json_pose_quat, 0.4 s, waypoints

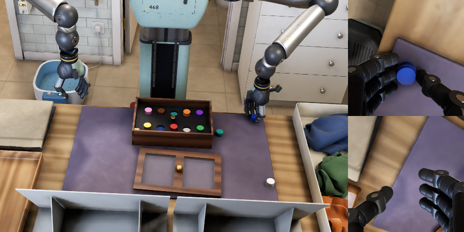R 396 -338 185, 0 0 -100, -50 87 0, 35, tips 0 -27 145, 23 26 147, 0 26 147, -23 25 147. L 303 366 33, -1 0 -100, 95 31 -1, 23, tips 0 21 146, 23 -18 147, 0 -19 147, -23 -18 147. Base. Camera 1822 -46 1314, -76 4 -65, 1 100 6
{"right": {"position": [0.396, -0.338, 0.185], "rotation": [0.002, -0.258, 0.966, 0.001], "gripper": 0.035, "thumb": [0.000, -0.027, 0.145], "index": [0.023, 0.026, 0.147], "middle": [0.000, 0.026, 0.147], "ring": [-0.023, 0.025, 0.147]}, "left": {"position": [0.303, 0.366, 0.033], "rotation": [0.003, -0.589, -0.808, 0.003], "gripper": 0.023, "thumb": [0.000, 0.021, 0.146], "index": [0.023, -0.018, 0.147], "middle": [0.000, -0.019, 0.147], "ring": [-0.023, -0.018, 0.147]}, "base": [0.000, 0.000, 0.000]}

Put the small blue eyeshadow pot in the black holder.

{"right": {"rotation": [-0.002, -0.255, 0.967, 0.003], "ring": [-0.023, 0.026, 0.147]}, "left": {"position": [0.313, 0.336, 0.083], "rotation": [0.003, -0.591, -0.807, 0.000], "gripper": 0.009, "thumb": [0.000, 0.015, 0.144], "middle": [0.000, -0.009, 0.143]}}
